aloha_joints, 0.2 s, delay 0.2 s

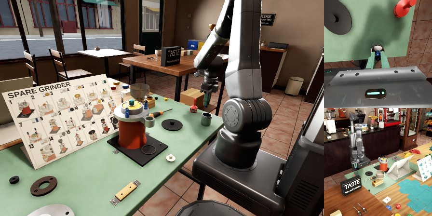R joints 34 27 111 -1 42 -34, 318 -255 129, 0 -1 -100, 1 -100 1, 15. Torso joints 407. Base. Camera -53 606 515, 56 -71 -43, -77 -64 5
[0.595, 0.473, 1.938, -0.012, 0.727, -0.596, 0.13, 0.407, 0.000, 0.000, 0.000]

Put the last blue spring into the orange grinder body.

[0.306, 0.332, 1.921, -0.001, 0.887, -0.317, 0.00, 0.407, 0.000, 0.000, 0.000]
